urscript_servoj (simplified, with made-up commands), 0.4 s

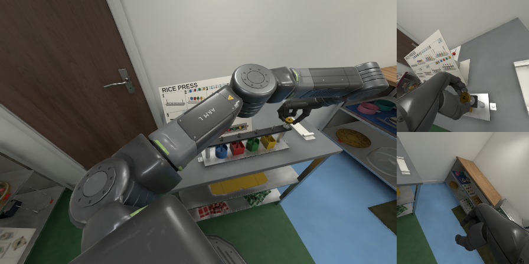R joints 140 71 -104 103 -89 82 -148, 474 -371 323, 0 0 -100, 100 0 0, 12, tips 14 28 125, 15 66 126, 6 43 74, -10 41 66, -22 39 60. L joints 106 3 -110 41 81 -108 124, 634 162 147, 0 1 -100, 2 -100 -1, 21, tips 16 -29 124, 24 -65 125, 6 -65 124, -10 -43 56, -22 -42 51. Torso joints 229. Base. Head 50 41. Camera 98 62 520, 42 58 -70, 76 -64 -8
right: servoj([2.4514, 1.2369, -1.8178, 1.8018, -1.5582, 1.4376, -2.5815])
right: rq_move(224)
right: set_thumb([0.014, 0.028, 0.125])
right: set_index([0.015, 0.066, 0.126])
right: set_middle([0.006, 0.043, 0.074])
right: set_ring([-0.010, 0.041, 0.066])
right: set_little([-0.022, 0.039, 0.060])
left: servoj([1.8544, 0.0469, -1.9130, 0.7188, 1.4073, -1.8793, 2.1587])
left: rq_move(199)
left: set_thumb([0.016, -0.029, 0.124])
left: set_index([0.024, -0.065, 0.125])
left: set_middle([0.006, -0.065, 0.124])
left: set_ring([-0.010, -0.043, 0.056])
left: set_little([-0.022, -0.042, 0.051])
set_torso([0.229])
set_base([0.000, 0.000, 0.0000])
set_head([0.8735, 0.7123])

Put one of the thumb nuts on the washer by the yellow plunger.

right: set_thumb([0.015, 0.028, 0.125])
right: set_little([-0.021, 0.039, 0.059])
left: servoj([1.8281, 0.0585, -1.9066, 0.7347, 1.3994, -1.8577, 2.1787])
left: rq_move(240)
left: set_thumb([0.018, -0.056, 0.113])
left: set_index([0.021, -0.051, 0.120])
left: set_middle([0.006, -0.055, 0.120])
left: set_ring([-0.011, -0.042, 0.056])
set_base([0.000, 0.000, 0.0003])
set_head([0.8716, 0.7124])
